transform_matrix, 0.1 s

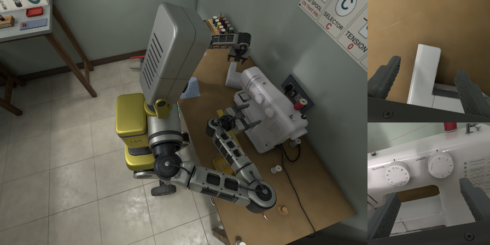R 441 -22 242, 95 27 -17, 28 -96 0, 81. L 524 414 130, 14 31 -94, 91 -42 0, 74. Base. Camera 73 -360 923, 8 45 -89, 99 -15 1
right matrix: 0.167 0.275 0.947 0.441 0.048 -0.961 0.271 -0.022 0.985 0.000 -0.173 0.242; gripper: 0.081
left matrix: 0.393 0.908 0.145 0.524 0.852 -0.418 0.313 0.414 0.345 0.000 -0.939 0.130; gripper: 0.074
base: 0.000 0.000 0.000

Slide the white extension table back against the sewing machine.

right matrix: 0.166 0.275 0.947 0.442 0.046 -0.961 0.271 -0.022 0.985 -0.001 -0.172 0.242
left matrix: 0.393 0.908 0.142 0.523 0.853 -0.418 0.313 0.412 0.344 -0.002 -0.939 0.147
